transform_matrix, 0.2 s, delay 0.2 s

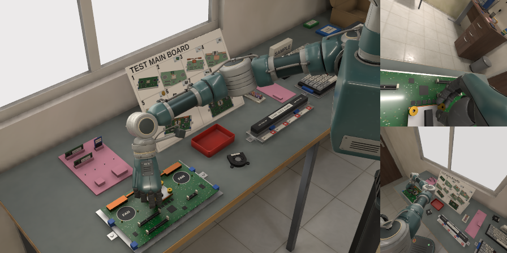R 539 160 850, 4 -9 -100, -44 89 -10, 7, tips 14 36 124, 24 57 125, 6 58 125, -10 40 64, -21 39 57. Base. Camera 188 948 1802, 23 -75 -63, -96 -29 0
matrix: -0.898 -0.437 0.044 0.539 -0.439 0.894 -0.087 0.160 -0.002 -0.097 -0.995 0.850; gripper: 0.007; thumb: 0.014 0.036 0.124; index: 0.024 0.057 0.125; middle: 0.006 0.058 0.125; ring: -0.010 0.040 0.064; little: -0.021 0.039 0.057
base: 0.000 0.000 0.000

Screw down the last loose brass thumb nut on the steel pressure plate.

matrix: -0.953 0.303 -0.022 0.539 0.304 0.949 -0.086 0.161 -0.005 -0.089 -0.996 0.851; gripper: 0.000; thumb: 0.017 0.047 0.120; index: 0.023 0.050 0.123; middle: 0.006 0.050 0.122; ring: -0.010 0.040 0.059; little: -0.021 0.039 0.054
